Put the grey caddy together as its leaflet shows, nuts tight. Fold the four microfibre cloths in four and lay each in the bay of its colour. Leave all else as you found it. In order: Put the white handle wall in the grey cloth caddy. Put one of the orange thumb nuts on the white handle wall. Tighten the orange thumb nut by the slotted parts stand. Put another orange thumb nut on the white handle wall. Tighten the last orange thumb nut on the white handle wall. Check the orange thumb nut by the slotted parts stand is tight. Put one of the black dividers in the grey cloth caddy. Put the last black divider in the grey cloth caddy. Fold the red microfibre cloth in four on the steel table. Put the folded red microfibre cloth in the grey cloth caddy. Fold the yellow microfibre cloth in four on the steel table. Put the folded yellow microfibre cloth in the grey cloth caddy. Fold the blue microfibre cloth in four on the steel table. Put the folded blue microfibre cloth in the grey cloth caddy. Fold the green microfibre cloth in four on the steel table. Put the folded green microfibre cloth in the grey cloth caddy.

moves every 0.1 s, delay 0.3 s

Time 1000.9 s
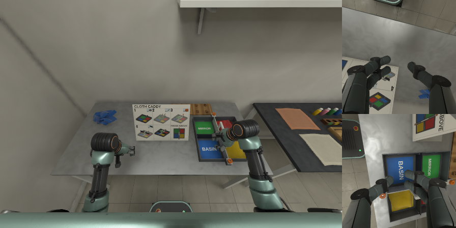C549 R564651325485596524500476597021t500480646i512518647m488518646e584629241 L437656312499598521401503483032t500526646i512476646m488476647e434633228 E500549

B501577500
B500578500
B501577499
B500574499
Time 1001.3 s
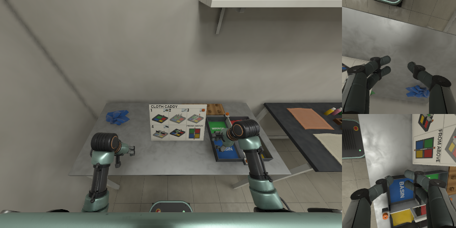C549 R564651325485596524500476597021t500480646i512518647m488518646e584629241 L437656312500598521401503483032t500526646i512476646m488476647e434633228 E500549

B501573499
B500572500
B500567499
B500564499
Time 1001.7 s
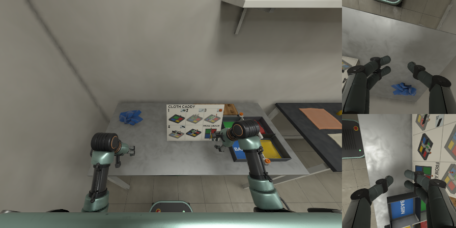C549 R564651325485596524500476597021t500480646i512518647m488518646e584629241 L437656312500598521401503483032t500526646i512476646m488476647e434633227 E500549

B501560499
B501556500
B500548500
B500544500
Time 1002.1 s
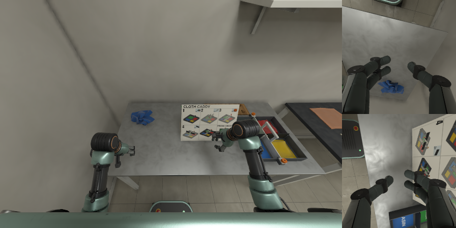C549 R564651325486596524500476597021t500480646i512518647m488518646e584629241 L437656312500598521401503483032t500526646i512476646m488476647e435633228 E500549

B500538500
B500531500
B500524499
B500517499
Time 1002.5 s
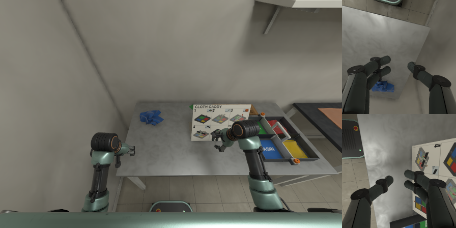C549 R565651325486596524500476597021t500480646i512518647m488518646e585629241 L438656312500598521401503483032t500526646i512476646m488476647e435633227 E500549

R503500499500500500500 B500511500
hold
hold
hold
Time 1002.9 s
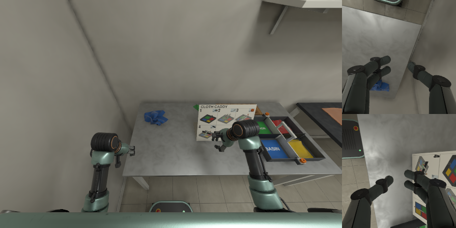C549 R565651325486596524500476597021t500480646i512518647m488518646e585629241 L438656312500598521401503483032t500526646i512476646m488476647e435633227 E500549

hold
hold
hold
R499500499 L499501499
